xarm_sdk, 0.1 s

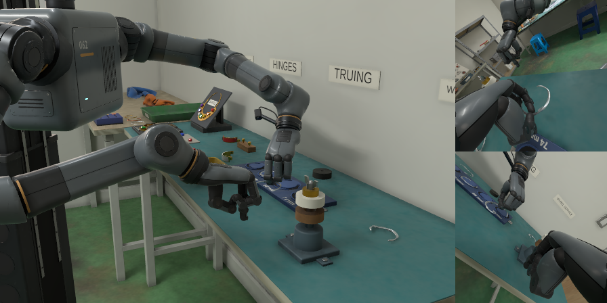R 480 -156 79, 32 5 -95, 82 49 30, 0, tips 23 44 81, 24 48 124, 6 44 75, -13 40 67. L 528 72 63, 1 0 -100, 14 99 0, 0, tips 17 -38 107, 24 -51 109, 6 -44 69, -13 -41 61. Camera 583 -932 433, -16 95 -27, 99 17 -1
right.set_servo_cartesian([479.7, -156.5, 79.2, 162.5, 6.6, 119.1])
right.set_gripper_position(0)
right.move_thumb(23.3, 44.0, 80.6)
right.move_index(23.5, 47.7, 124.0)
right.move_middle(5.6, 43.8, 75.1)
right.move_ring(-13.1, 40.0, 66.7)
left.set_servo_cartesian([528.4, 71.9, 63.2, -179.9, 0.4, 171.8])
left.set_gripper_position(0)
left.move_thumb(16.9, -37.6, 106.9)
left.move_index(24.3, -51.4, 108.8)
left.move_middle(5.6, -44.2, 69.2)
left.move_ring(-13.3, -41.1, 61.4)

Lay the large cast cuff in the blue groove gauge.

right.move_thumb(23.5, 44.0, 79.9)
right.move_index(23.8, 47.4, 123.9)
right.move_middle(5.6, 43.8, 75.0)
right.move_ring(-13.0, 40.5, 66.3)
left.set_servo_cartesian([534.0, 80.8, 64.8, -179.9, 0.3, 187.8])
left.move_thumb(18.5, -39.6, 105.7)
left.move_index(24.4, -47.7, 106.4)
left.move_middle(5.6, -44.3, 68.7)
left.move_ring(-13.2, -41.4, 60.8)
